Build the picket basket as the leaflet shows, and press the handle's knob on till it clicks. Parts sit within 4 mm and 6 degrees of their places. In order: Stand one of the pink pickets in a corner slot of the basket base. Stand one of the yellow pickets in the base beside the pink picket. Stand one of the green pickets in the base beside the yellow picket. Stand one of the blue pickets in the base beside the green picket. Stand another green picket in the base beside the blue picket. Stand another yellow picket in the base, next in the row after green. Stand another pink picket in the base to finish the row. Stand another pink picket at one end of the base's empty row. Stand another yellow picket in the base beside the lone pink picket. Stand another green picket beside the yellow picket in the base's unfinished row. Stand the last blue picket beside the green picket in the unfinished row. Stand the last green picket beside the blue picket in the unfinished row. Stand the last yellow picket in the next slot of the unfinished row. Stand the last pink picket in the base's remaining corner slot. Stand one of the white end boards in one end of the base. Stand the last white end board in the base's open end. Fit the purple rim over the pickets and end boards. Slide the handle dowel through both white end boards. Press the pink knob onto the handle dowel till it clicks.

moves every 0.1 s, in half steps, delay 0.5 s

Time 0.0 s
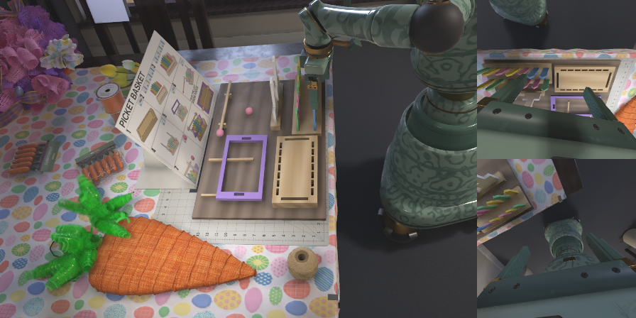C548 R554688566500600500534501594110e569637636 L520702477499600500465500406110e567628426

hold
B500501500
B500504501
B499509502
R501500498 L501500498 B499514503
B499518504
B498522505
B498525506
B498529507
R501498498 B497533508
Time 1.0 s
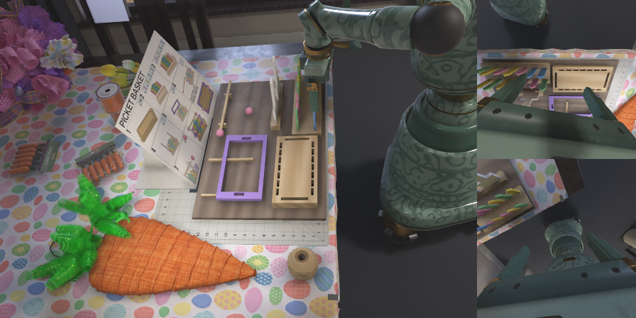C548 R553688564500600499533501594110e569637634 L520702475499600500465500406110e567628424

B497537508
B497540509
B497542510
B496545510
B496548511
